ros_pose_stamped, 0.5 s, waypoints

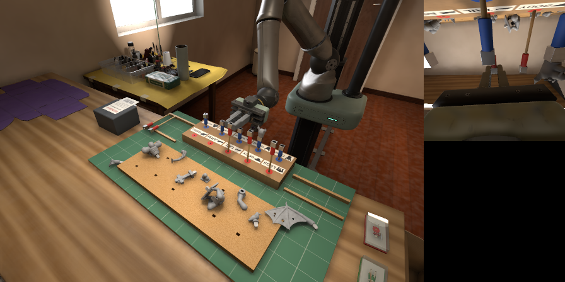R 650 -109 142, 100 -7 2, 7 100 -3, 13. Base. Camera 1122 138 491, -66 -44 -61, -56 83 0
pose: {position: {x: 0.6501, y: -0.1088, z: 0.1423}, orientation: {x: 0.012, y: 0.702, z: -0.037, w: 0.712}}
gripper: {position: 0.0135}
base: {forward: 0.0000, left: 0.0000, turn_left: 0.000}

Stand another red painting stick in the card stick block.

pose: {position: {x: 0.6495, y: -0.1083, z: 0.1419}, orientation: {x: 0.011, y: 0.703, z: -0.038, w: 0.710}}
gripper: {position: 0.0255}
base: {forward: -0.0002, left: 0.0000, turn_left: 0.000}
